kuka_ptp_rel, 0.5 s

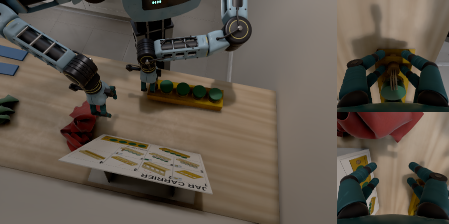R joints 77 94 -92 133 -99 75 70, 334 -328 989, 3 6 -100, -87 50 0, 62, tips 18 -39 131, 19 39 131, -19 39 131, -19 -39 131. L joints 67 -9 -99 92 67 -88 74, 265 -133 921, -1 2 -100, -87 50 2, 30, tips 18 24 131, 19 -23 131, -19 -24 131, -19 24 131. Torso joints 792. Base. Camera 691 -239 1648, -35 17 -92, 35 94 4

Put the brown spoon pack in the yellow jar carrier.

R: GRIP(61.7)
L: PTP_REL {A1 2.43, A2 0.08, A3 3.74, A4 2.79, A5 2.58, A6 -3.85, A7 1.10}
L: GRIP(35.4)
